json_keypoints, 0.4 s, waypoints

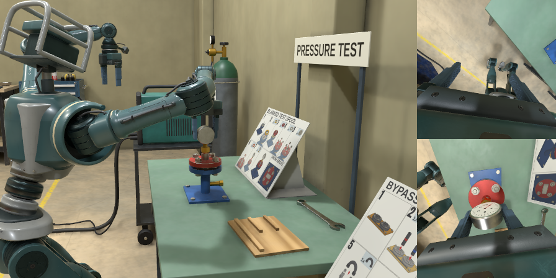R 482 -216 219, 0 0 -100, 92 -40 0, 62. L 390 284 378, 0 0 -100, 0 -100 0, 110. Base. Camera -412 -1280 499, 64 74 -21, 76 -65 0
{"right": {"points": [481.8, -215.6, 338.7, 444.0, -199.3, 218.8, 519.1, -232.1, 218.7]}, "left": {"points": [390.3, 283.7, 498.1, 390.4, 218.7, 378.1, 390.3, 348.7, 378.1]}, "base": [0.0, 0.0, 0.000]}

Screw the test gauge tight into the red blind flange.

{"right": {"points": [481.1, -216.4, 339.0, 435.4, -198.0, 218.9, 528.1, -232.2, 219.1]}, "left": {"points": [390.7, 284.1, 498.3, 390.8, 219.1, 378.3, 390.7, 349.1, 378.3]}, "base": [0.3, 0.4, 0.001]}
